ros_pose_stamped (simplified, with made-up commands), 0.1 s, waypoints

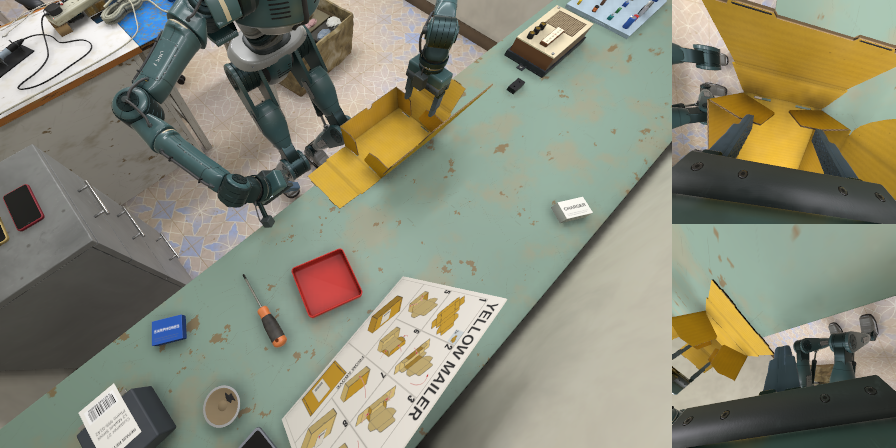R 451 -320 817, 2 71 -71, -38 -65 -66, 0. L 525 103 891, 1 -2 -100, 100 -2 1, 82. Base. Camera 868 -527 1576, -30 26 -92, 68 74 -2
right_pose: {position: {x: 0.4512, y: -0.3200, z: 0.8168}, orientation: {x: -0.905, y: 0.184, z: 0.067, w: 0.376}}
right_gripper: {position: 0.0000}
left_pose: {position: {x: 0.5250, y: 0.1029, z: 0.8909}, orientation: {x: 0.714, y: 0.700, z: -0.001, w: 0.010}}
left_gripper: {position: 0.0820}
base: {forward: 0.0000, left: 0.0000, turn_left: 0.000}

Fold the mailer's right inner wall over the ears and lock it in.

right_pose: {position: {x: 0.4523, y: -0.2826, z: 0.7786}, orientation: {x: -0.906, y: 0.183, z: 0.069, w: 0.376}}
right_gripper: {position: 0.0006}
left_pose: {position: {x: 0.5229, y: 0.1059, z: 0.8751}, orientation: {x: 0.714, y: 0.700, z: -0.004, w: 0.003}}
left_gripper: {position: 0.0833}
base: {forward: -0.0002, left: 0.0000, turn_left: 0.000}
